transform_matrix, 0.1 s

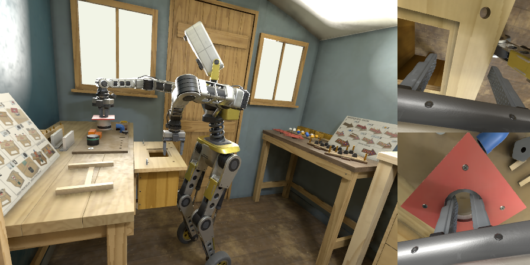R 552 -382 988, -2 0 -100, -77 64 2, 20. L 269 13 876, 0 1 -100, -97 25 0, 80. Base. Camera 713 891 1251, -55 -80 -25, -84 54 10
right matrix: -0.642 -0.766 -0.023 0.552 -0.766 0.642 0.000 -0.382 0.015 0.017 -1.000 0.988; gripper: 0.020
left matrix: -0.249 -0.969 0.002 0.269 -0.969 0.249 0.006 0.013 -0.006 -0.001 -1.000 0.876; gripper: 0.080
base: 0.000 0.000 0.000

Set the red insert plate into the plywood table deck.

right matrix: -0.499 -0.866 -0.038 0.525 -0.866 0.499 0.007 -0.341 0.013 0.037 -0.999 0.999; gripper: 0.032
left matrix: -0.248 -0.969 0.004 0.268 -0.969 0.248 0.007 0.013 -0.008 -0.002 -1.000 0.875
